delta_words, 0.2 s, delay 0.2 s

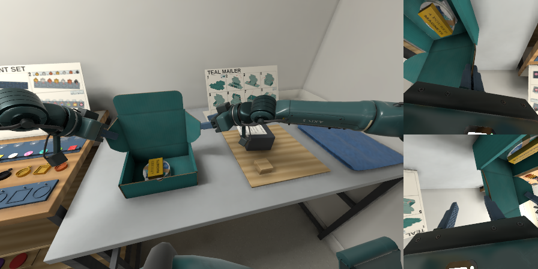R 15 290 456, -71 50 50, -58 0 -82, 60. L -281 285 369, 23 76 61, -94 0 35, 2. Base. Camera 461, 0 61 80, 100 0 0

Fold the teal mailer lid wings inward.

R left 20 up 3 near 4 tipaway 3 ccw 12 open 1 L right 14 down 2 near 5 ccw 16 close 2 B500500500
